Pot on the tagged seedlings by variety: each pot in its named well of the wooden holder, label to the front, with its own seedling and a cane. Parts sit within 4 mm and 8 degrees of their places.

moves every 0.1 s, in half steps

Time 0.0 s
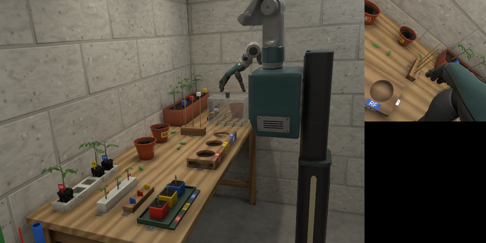C516 R565573637500600500409500541096t515488623i521606624m504606625r487607622l472604602e647578614

R499500497
B499498502
B497492506
B495484513
B492475520
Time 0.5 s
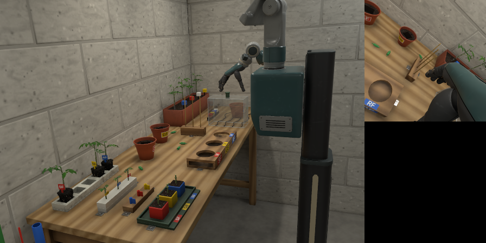C516 R565573640500600500408500539096t515488623i521606624m504606625r487607622l472604602e647578618

B490468525
B489462530
B488458533
B487455536
B486453537
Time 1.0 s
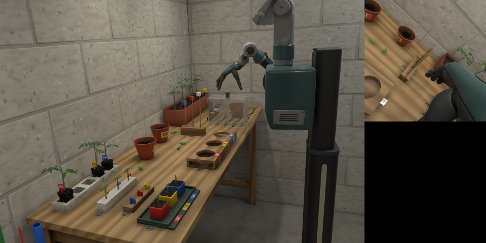C516 R564573654500600500404500527096t515488623i521606624m504606625r487607622l472604602e648578640

B486453537
B486455536
B488458534
B489462531
B490468526
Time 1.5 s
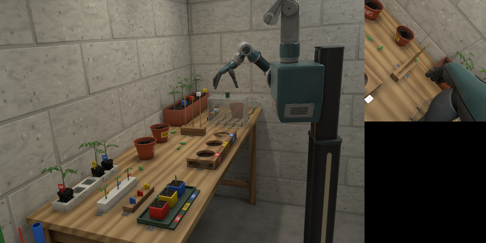C516 R561573668500600500401500515096t515488623i521606624m504606625r487607622l472604602e645578666

R499498497 B492474521
B494482515
B497490509
hold
hold
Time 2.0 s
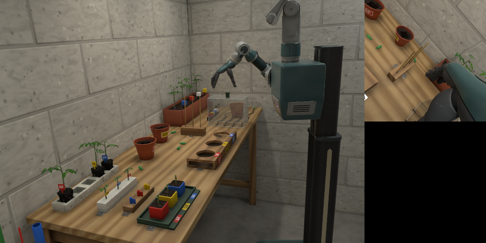C516 R559573672500600500401500511096t515488623i521606624m504606625r487607622l472604602e643578676

hold
hold
hold
hold
hold
hold
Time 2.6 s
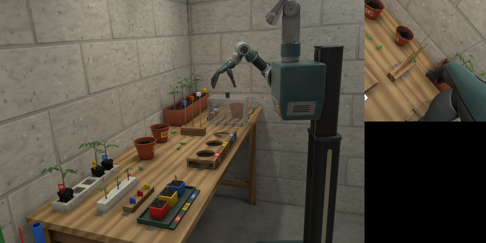C516 R559573672500600500401500511096t515488623i521606624m504606625r487607622l472604602e644578675

R499500506t500504501i500496501m500496500r500496500l500497502
R498500521t500510501i500490501m500490500r500490500l500493504
R498502541t500511501i500488501m500488500r500488500l500491504
R495504560t500513500i500488500m500488500r500488500l500491504
R493504579501500498500t500512500i500489500m500488500r500488500l500492503
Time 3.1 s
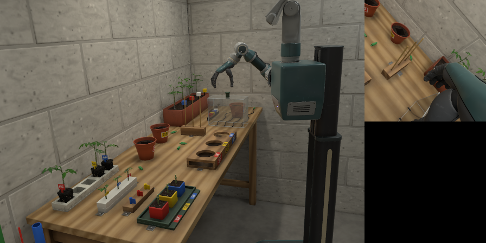C516 R558574681501600500401501511077t515501624i521592626m504594625r488594622l472595607e643578675

R492506594t500512500i500489500m500488500r500488500l500491502
R495512600501500498500t500505500i500498500m500499500r500494500e494482508
R503518599500500496500t501514499i500494500m500497500r500495500l500494500
R511526597t500503500i500497500m500496500
R517534593501500498500t500508499i500494499
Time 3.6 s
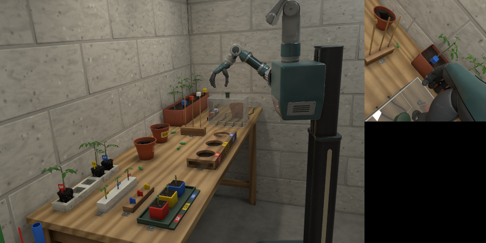C516 R558578707504600499401504510050t516517624i521581626m504583625r488581622l472583609e641574678

R524542587502500496500t499496500i500499500
R531550582
R538556577502502496500e505500498
R541560571e508498497
R543560568
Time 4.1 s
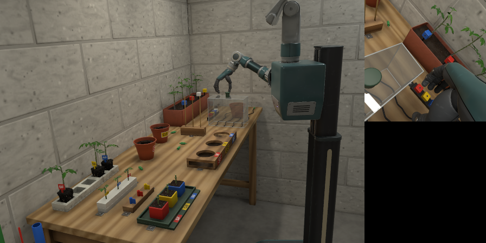C516 R567593730507600499401507511052t515513624i521580626m504581625r488581622l472583609e641574678

R542560565501500498500
R537554556
R529542545
R521528530503500499500
R512516517
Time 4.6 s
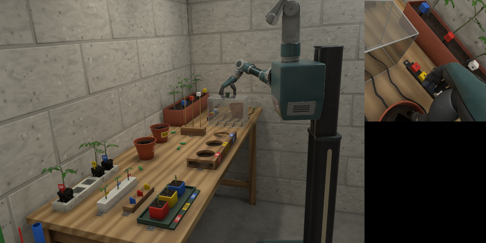C516 R577606744508600499401508510052t515513624i521580626m504581625r488581622l472583609e639574678

R506506505
hold
hold
hold
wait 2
R501498494
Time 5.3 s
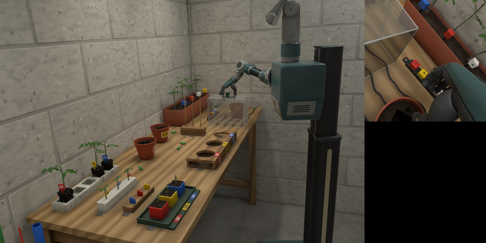C516 R577607745508600499401508510052t515513624i521580626m504581625r488581622l472583609e639574678

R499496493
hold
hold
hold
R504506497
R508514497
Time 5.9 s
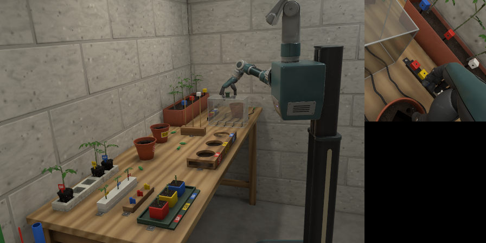C516 R577607745508600499401508510052t515513624i521580626m504581625r488581622l472583609e639575678

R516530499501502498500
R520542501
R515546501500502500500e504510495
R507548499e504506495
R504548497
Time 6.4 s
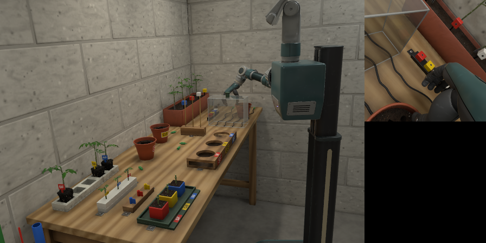C516 R581618745509600499401509512053t515512624i521580626m504581625r488581622l472583609e642578676

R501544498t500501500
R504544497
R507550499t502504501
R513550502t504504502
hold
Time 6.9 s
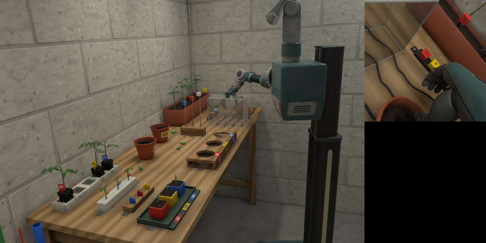C516 R581625745512599499401512511050t514515624i521580626m504581625r488581622l472583609e640579676

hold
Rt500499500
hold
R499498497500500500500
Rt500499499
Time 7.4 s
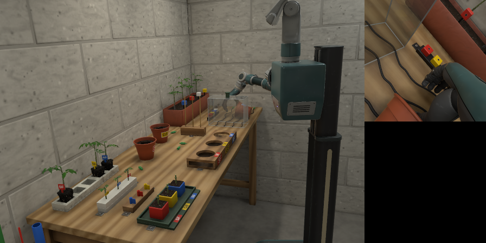C516 R581626745509600499401509512052t515514625i521580626m504581625r488581622l472583609e642580675

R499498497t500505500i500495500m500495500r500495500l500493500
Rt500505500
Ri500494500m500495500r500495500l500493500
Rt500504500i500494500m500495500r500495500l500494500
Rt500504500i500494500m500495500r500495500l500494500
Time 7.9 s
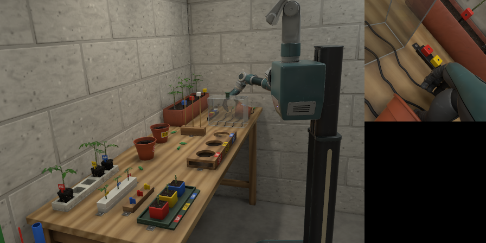C516 R581626745509600499401509512040t515519625i521573626m504574625r488575622l472574609e641580675

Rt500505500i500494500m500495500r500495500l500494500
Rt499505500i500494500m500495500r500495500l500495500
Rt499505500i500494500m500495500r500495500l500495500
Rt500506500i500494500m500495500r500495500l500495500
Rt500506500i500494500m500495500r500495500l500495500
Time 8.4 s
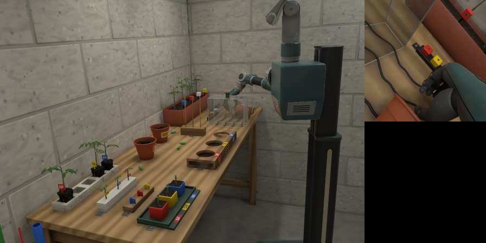C516 R581626745509600499401509512023t515526625i521563626m504566625r488566622l472566609e641580675

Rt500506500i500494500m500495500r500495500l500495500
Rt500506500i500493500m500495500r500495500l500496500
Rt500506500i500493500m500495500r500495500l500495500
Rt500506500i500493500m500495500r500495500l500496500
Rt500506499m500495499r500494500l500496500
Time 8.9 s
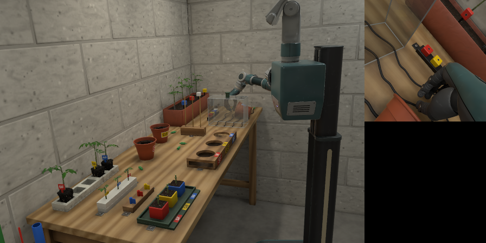C516 R581626745509600499401509512005t515535625i521553626m504558626r488558622l472558609e641580675

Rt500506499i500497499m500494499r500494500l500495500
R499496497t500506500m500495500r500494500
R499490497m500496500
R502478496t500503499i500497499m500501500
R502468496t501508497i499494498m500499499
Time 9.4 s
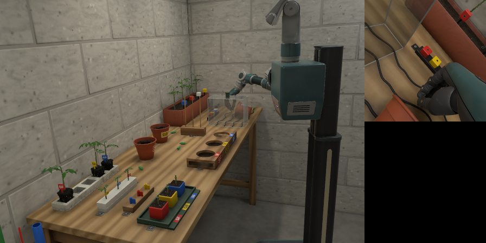C516 R581624745509600499401509512000t515541625i521552626m504552625r488551622l472553609e642580675

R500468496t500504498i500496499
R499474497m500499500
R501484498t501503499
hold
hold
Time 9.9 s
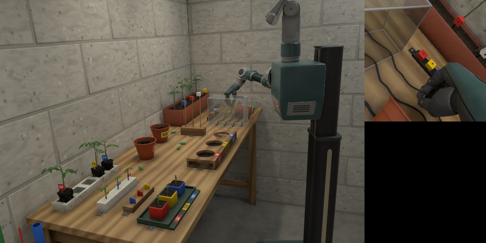C516 R581619745509600499401509512000t515542624i522551626m504552625r488551622l472553609e641578676

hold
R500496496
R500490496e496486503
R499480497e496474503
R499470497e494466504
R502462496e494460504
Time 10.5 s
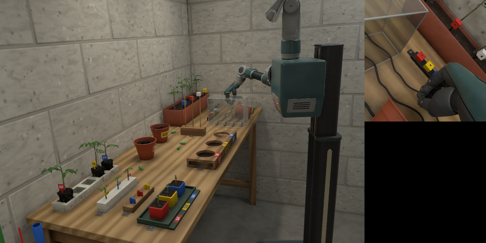C516 R581615745509600499401509512000t515542624i522551626m504552625r488551622l472553609e642574676

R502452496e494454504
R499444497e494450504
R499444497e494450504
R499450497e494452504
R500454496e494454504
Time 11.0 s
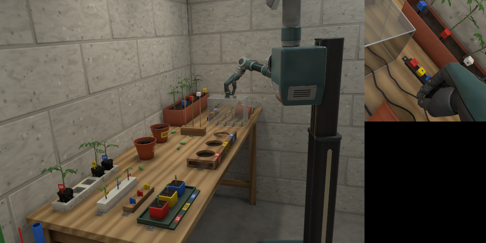C516 R581601745509600499401509512000t515542624i522551626m504552625r488551622l472553609e642562676

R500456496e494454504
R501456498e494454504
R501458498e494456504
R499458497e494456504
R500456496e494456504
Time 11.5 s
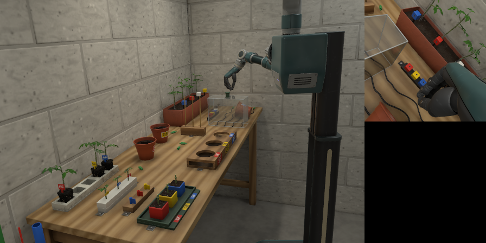C516 R581590745509600499401509512000t515542624i522551626m504552625r488551622l472553609e642550676

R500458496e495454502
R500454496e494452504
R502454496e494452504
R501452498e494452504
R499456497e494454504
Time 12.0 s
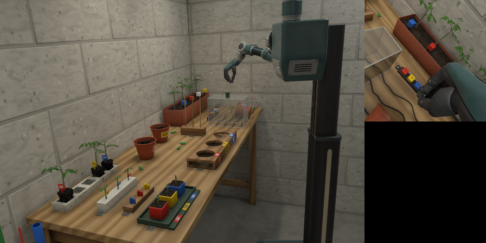C516 R581578745509600499401509512000t515542624i522551626m504552625r488551622l472553609e642538676

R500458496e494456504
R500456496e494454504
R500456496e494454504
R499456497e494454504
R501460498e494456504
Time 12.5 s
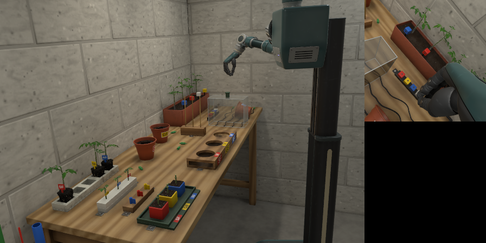C516 R581566745509600499401509512000t515542624i522551626m504552625r488551622l472553609e642526676

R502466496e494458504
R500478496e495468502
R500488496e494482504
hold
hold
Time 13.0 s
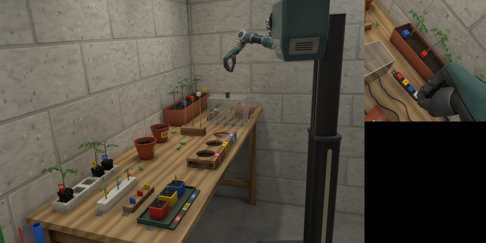C516 R581561745509600499401509512000t515542624i522551626m504552625r488551622l472553609e642520676

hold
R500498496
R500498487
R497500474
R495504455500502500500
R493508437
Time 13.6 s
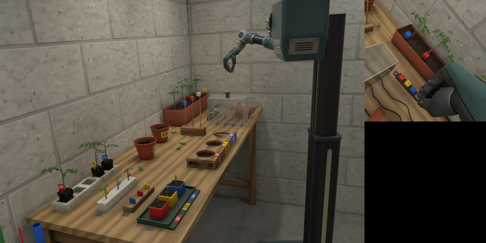C516 R580562741509600499401509512000t515542624i522551626m504552625r488551622l472553609e645523674

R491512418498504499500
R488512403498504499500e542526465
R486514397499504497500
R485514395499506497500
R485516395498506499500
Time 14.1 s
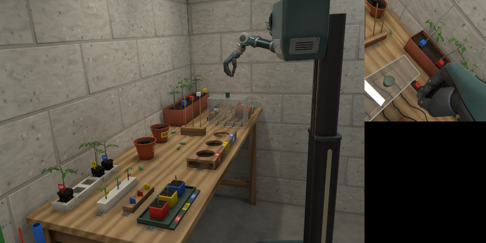C516 R577565716511599499402511516000t515542624i522551626m504552625r488551622l472553609e657531663

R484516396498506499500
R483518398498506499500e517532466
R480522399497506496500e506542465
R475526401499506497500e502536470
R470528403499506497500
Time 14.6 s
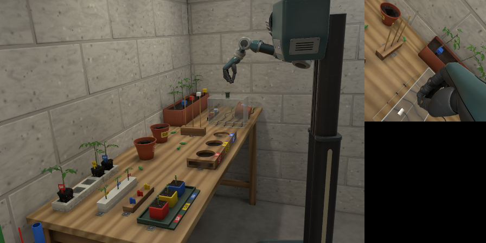C516 R572571689512599498403513522000t515542624i522551626m504552625r488551622l472553609e662540653

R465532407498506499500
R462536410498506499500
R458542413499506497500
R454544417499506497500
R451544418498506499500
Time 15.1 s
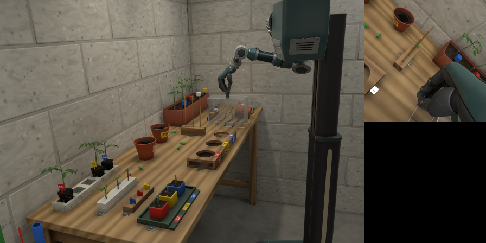C516 R561582665514599496405515528000t515542624i522551626m504552625r488551622l472553609e658546651

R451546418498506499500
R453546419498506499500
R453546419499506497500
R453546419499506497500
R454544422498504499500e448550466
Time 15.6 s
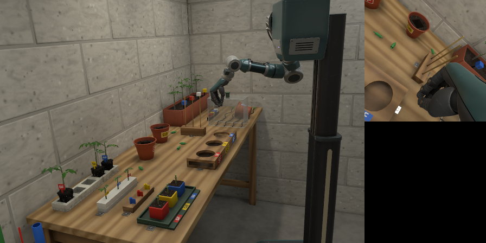C516 R548594643516599495407516533000t515542624i522551626m504552625r488551622l472553609e644557648

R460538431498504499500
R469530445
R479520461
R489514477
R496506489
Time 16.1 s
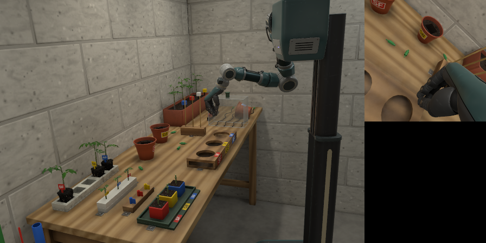C516 R540602630516599494408517535000t515542624i522551626m504552625r488551622l472553609e635566640

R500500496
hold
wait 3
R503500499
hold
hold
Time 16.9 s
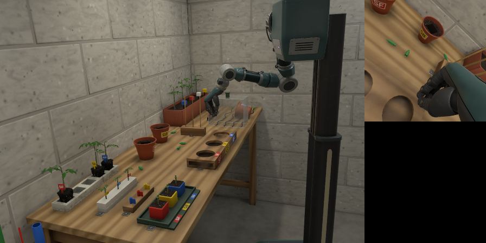C516 R540602630516599494408517534000t515542624i522551626m504552625r488551622l472553609e635566640

hold
R501490498t500501499i499499499m500502500r500503500l500502501
R501478498t500489501i500511501m500513501r499511501l497512502
R501456498t501479501i501523501m500520501r500521501l499523501
R502440496t500474500i500527499m500521500r500523500l501521500
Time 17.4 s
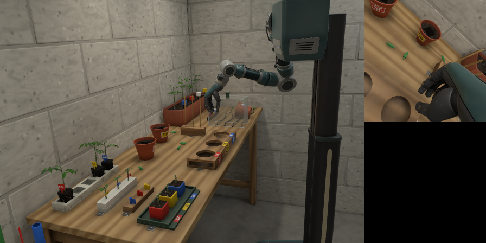C516 R540595630516599494408517534025t515527625i522567627m504567626r487566623l470570611e634565641

R502432496i499518499r501515499l501514499
R500434496i499509499m500510500r500509499l501509499
R501450498r500506499
R501468498
R501484498r500502500
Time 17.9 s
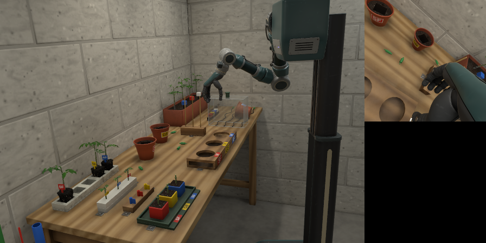C516 R540582630516599494408517535052t515514624i521580626m504580625r487581621l472583610e628565645

hold
hold
R502500496
hold
hold
hold
R500500496
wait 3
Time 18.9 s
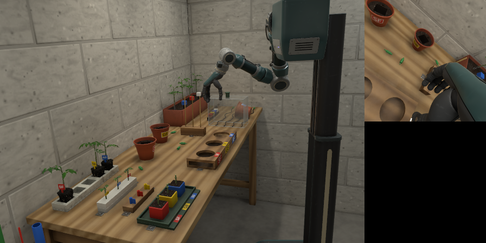C516 R540582630516599494408517535052t515513624i521581626m504580625r487581622l472583610e627565645

B500499501
B498495504
B494489508
B491483513
B489477517
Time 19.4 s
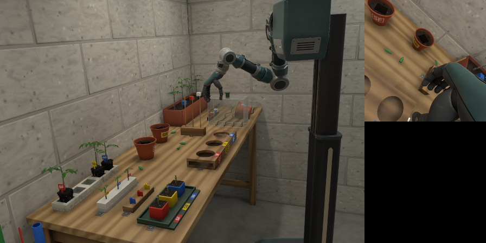C516 R541582632516599494407517532052t515513624i521581626m504580625r487581622l472583610e628565649

B486471520
B484466524
B482462528
B481459531
B479455533
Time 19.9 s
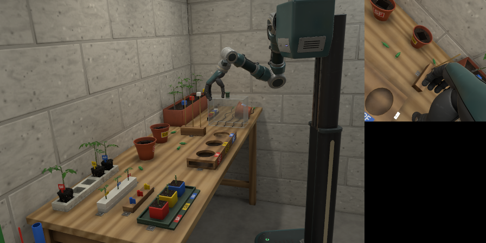C516 R545582643517599496404517522052t515513624i521581626m504580625r487581622l472583610e629565667

B478452535
B477450537
B476449538
B476447538
B476447538
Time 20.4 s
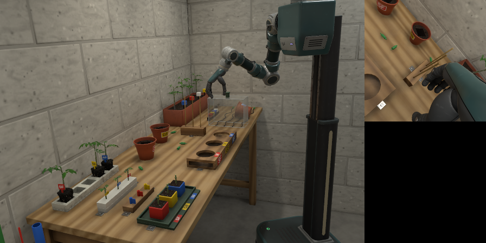C516 R548582658517599498402517509052t515513624i521581626m504580625r487581622l472583610e628565693

B476447538
B476449538
B477451537
B479453535
B480456532
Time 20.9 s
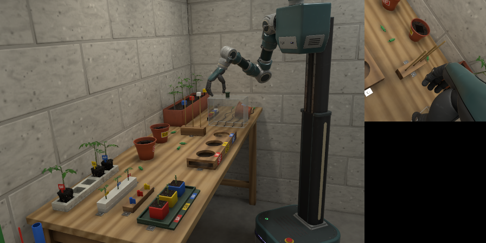C516 R549582672517599501402517495052t515513624i521581626m504580625r487581622l472583610e624565719

B481460529
B483464526
B485469523
B487474519
B490479515
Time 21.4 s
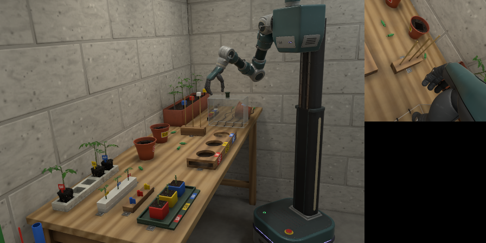C516 R549582682517599502402517486052t515513624i521581626m504580625r487581622l472583610e618565736

B493485511
B495491507
hold
hold
hold
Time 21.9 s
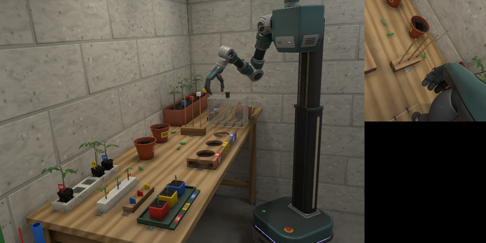C516 R549582684517599502403517485052t515513624i521581626m504580625r487581622l472583610e617565741

hold
R501500503
hold
hold
hold
hold
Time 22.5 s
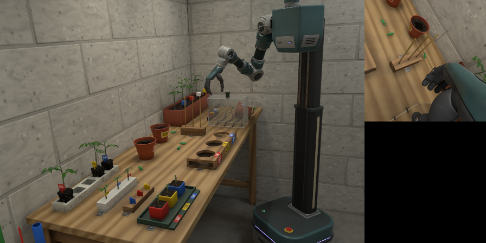C516 R549582684517599502403517485052t515513624i521581626m504580625r487581622l472583610e617565741

R507496508498498499500
R514492520496494500500
R526486537490488497500
R535482555486484497500
R543482568481478497500
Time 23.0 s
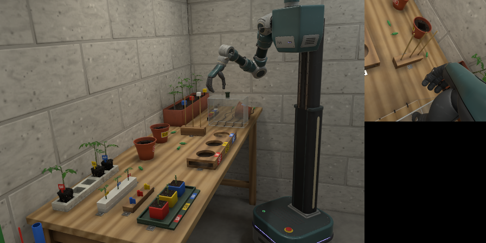C516 R553580692519598497405517476052t515513624i521581626m504580625r487581622l472583610e627560748

R547484572478474496500
R545490571476474495500
R540494569476474495500
R537498565477472493500e553476506
R534502561478472494500e536482504
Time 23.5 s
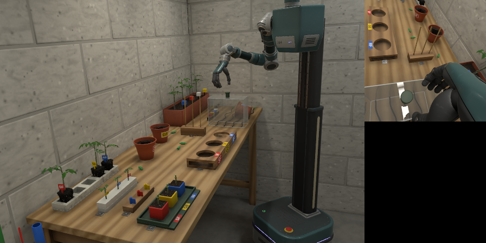C516 R565577711526595481415514449052t515513624i521581626m504580625r487581622l472583610e648550754

R531508555476472495500
R530514553476472495500
R527522549476472495500
R524532543478472496500
R520540537478472496500
